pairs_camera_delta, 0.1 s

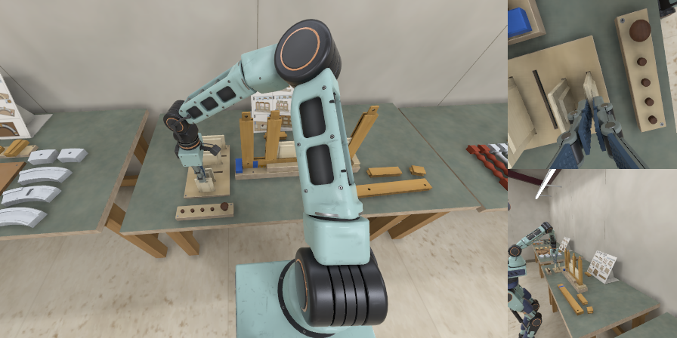R -198 30 749, 0 61 80, 7 79 -60, 6. Base. Camera 727, 0 -61 -79

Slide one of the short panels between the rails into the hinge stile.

position x=+0 y=-6 z=-8 grip=-6 | base forward=+0 left=+0 turn_left=+0.0
